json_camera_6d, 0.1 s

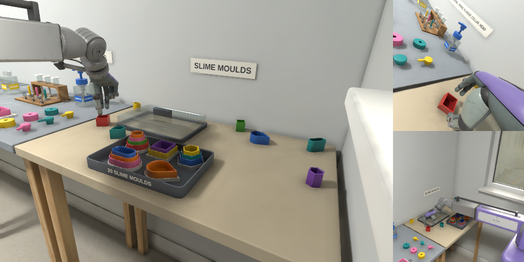R -313 -77 784, -3 93 36, -12 -36 92, 48, tips 14 16 122, 24 80 123, 6 79 123, -9 32 78, -18 32 70. Base. Camera 293, 3 -93 -37
{"arm": {"position": [-0.313, -0.077, 0.784], "rotation": [-0.992, 0.013, -0.127, -0.123, -0.365, 0.923], "gripper": 0.048, "thumb": [0.014, 0.016, 0.122], "index": [0.024, 0.080, 0.123], "middle": [0.006, 0.079, 0.123], "ring": [-0.009, 0.032, 0.078], "little": [-0.018, 0.032, 0.070]}, "base": [0.000, 0.000, 0.000]}

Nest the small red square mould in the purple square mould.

{"arm": {"position": [-0.317, -0.071, 0.794], "rotation": [-0.990, 0.016, -0.139, -0.135, -0.372, 0.918], "gripper": 0.048, "thumb": [0.015, 0.017, 0.122], "index": [0.024, 0.080, 0.123], "middle": [0.006, 0.079, 0.123], "ring": [-0.009, 0.032, 0.077], "little": [-0.018, 0.032, 0.070]}, "base": [0.000, 0.000, 0.000]}
